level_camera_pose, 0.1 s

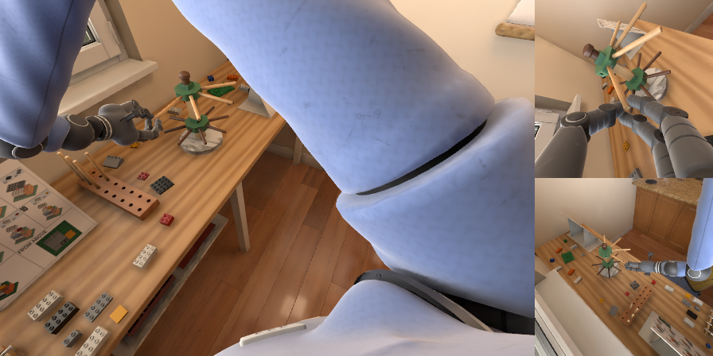R -370 447 621, 17 49 85, 38 77 -52, 0, tips 0 -10 176, 15 14 179, -15 2 175. Base. Camera 688, 0 76 65, 100 0 0
R408612405517549585538577448000t500500500i500500500m500500500 B500500500

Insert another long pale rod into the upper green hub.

R408612406t500512495i500482492m500497498
